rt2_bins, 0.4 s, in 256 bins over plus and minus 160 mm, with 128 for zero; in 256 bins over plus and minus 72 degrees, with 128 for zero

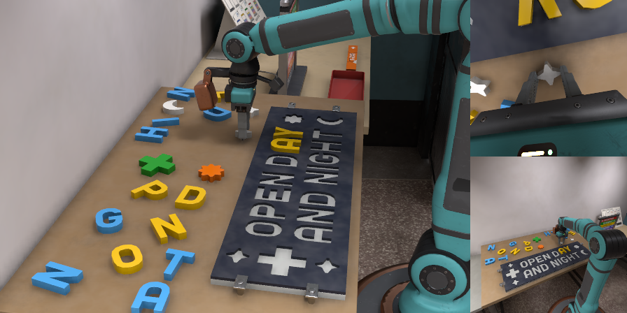R 548 -190 24, 0 0 -100, 5 100 0, 41. Base. Camera 419 1253 718, 9 -88 -47, -99 -10 0

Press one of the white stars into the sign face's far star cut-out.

0 126 155 160 128 128 128 183 128 128 128
